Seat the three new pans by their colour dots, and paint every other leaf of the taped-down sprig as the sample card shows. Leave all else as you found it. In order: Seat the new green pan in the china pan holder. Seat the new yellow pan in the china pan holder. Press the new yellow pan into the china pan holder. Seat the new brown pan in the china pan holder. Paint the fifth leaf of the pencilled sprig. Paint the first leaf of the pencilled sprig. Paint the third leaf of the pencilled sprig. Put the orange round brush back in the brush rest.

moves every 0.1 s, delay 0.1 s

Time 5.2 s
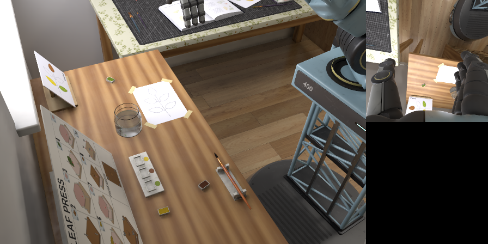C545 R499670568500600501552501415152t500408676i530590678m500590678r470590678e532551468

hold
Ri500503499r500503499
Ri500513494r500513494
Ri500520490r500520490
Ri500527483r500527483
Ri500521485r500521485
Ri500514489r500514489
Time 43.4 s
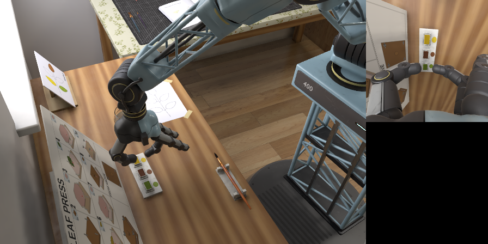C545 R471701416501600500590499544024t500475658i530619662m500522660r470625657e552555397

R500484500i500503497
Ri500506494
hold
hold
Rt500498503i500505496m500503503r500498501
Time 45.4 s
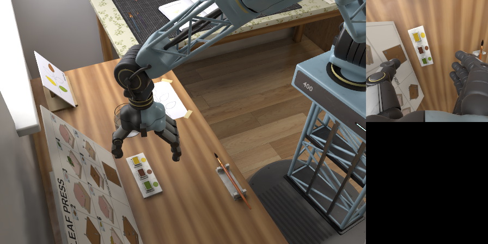C545 R477694416501600500600499506129t500422676i530575678m500574678r470575678e561550394

R521505498501529500500t500507500i500489500m500490500r500489500
R522505498500529500500t500507500i500489500m500489500r500489500
R522505498500528500500t500507499i500489500m500489500r500489500
R522505498500528500500t500508499i500489500m500489500r500489500
R522505497500529500500t500509500i500489500m500489500r500488500
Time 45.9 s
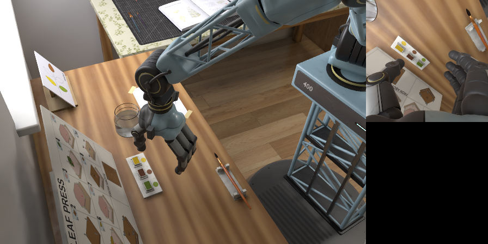C545 R488697414500600499589499455103t500432676i530558678m500558678r470558678e569551386

R521505498500529499500t500509500i500488500m500488500r500488500
R521504499501528499500t500510500i500488500m500488500r500488500
R521505498501528500500t500510500i500488500m500488500r500489500
R522505497501529500500t500510500i500489500m500489500r500489500
R522505498500529500500t500510500i500489500m500489500r500489500
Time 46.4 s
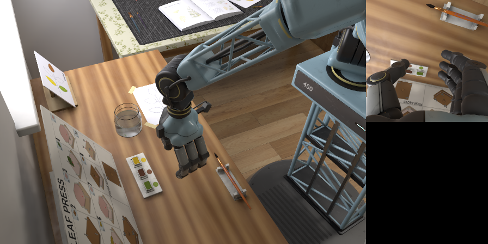C545 R499699413500600499554500416072t500445676i530541678m500540678r470541678e577553379

R521505498500529500500t500511500i500488500m500488500r500488500
R522505498500528500500t500512500i500488500m500488500r500488500e515503490
R522505498500528500500t500512500i500489500m500490500r500489500
R521504498500529500500t500512500i500495500m500495500r500495500
R521504498501529499500t500512500i500496500m500497500r500496500
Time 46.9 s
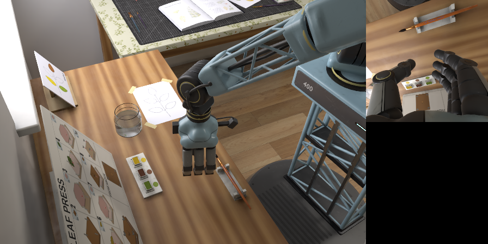C545 R511702412499600499504499400040t500460676i530524678m500524678r470524678e586555372

R522505497501529499500t500512500
R522505497500528500500t500502500m500498500
R521505498500529500500t500506498i500496499m500495499r500496499
R521505499500529500500t500503500i500499500m500499500r500499500
R521505498500529500500t500505500i500501500m500501500r500501500
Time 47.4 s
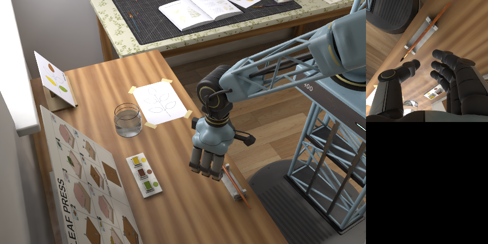C545 R522704411500600500452500412025t500472675i530520678m500520678r470520678e595559366

R522504498500528500500
R520505498500527499500t500504498i500498499m500498499r500498499
R519506498500525499500t500501500i500501500m500501500r500501500
R516506498500522500500t500501500i500501500m500501500r500501500
R515506499500519500500t500500501
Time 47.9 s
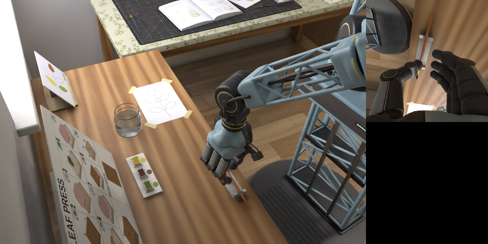C545 R533707410500600500416500445021t500476675i530521678m500521678r470521678e604562361

R510505499500513500500
R504503500500506499500
hold
R500500500500500500500
hold
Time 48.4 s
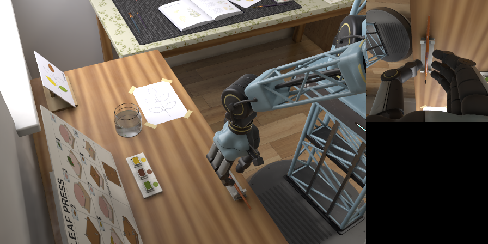C545 R536709410500600500409500459022t500476676i530522678m500521678r470522678e607564360

hold
hold
R500510501
R501519502
R500522502e488519490
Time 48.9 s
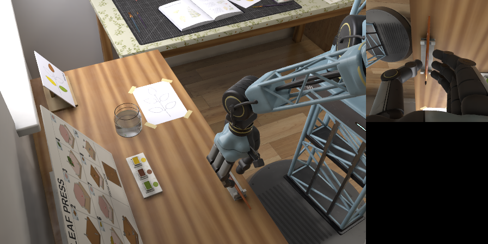C545 R537712410500600500409500459022t500476676i530522678m500522678r470522678e606564359

R500518501500499500500e490516491
R500511500
R500504500
hold
hold
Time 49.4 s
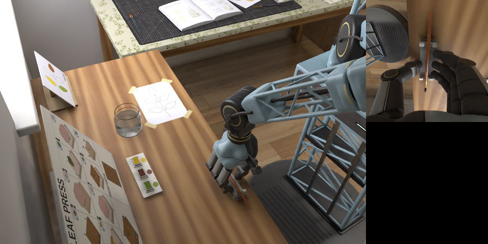C545 R536718410500600500409500459022t500476676i530522678m500522678r470522678e602571356

hold
Rt500502500i500499500m500499500r500499500
Rt500505500i500496500m500496500r500496500
hold
Rt500505500i500496500m500496500r500496500
Rt500505500i500496500m500496500r500496500
Rt500505500i500496500m500496500r500496500
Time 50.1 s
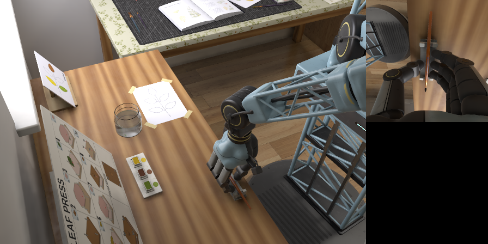C545 R536718410500600500409500459014t500481676i530518678m500518678r470518678e602571356

Rt500505500i500496500m500496500r500496500
Rt500505500i500496500m500496500r500496500
Rt500499500i500496500m500501500r500495500
Rt500503498i500499499m500499499r500499499
Rt500508497i500498499m500497499r500498499
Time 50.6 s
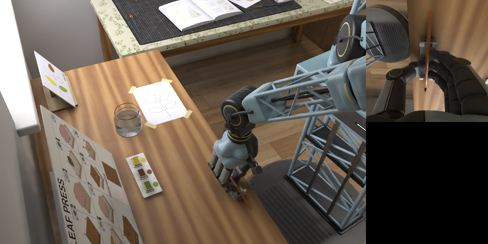C545 R536718410500600500409500459007t500484676i530513678m500514678r470513678e602571356

Rt500513495i500496498m500494498r500497498
R500498500i500495498r500495498
R499487501i500494498m500494498r500494498
R497475503500502500500
R490470509500514500500
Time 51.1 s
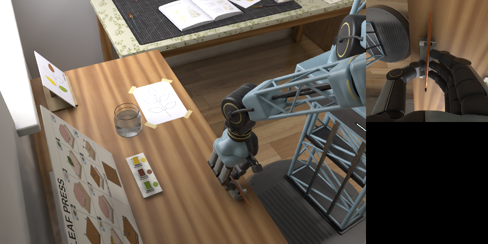C545 R536714410500600500409500459004t500487675i530514678m500514678r470514678e603569357

R482473516500527500500e494493508
R474479523498536499500e480501504
R471484528497540500500e469506505
R468485531496541501500
R467484532495541501500
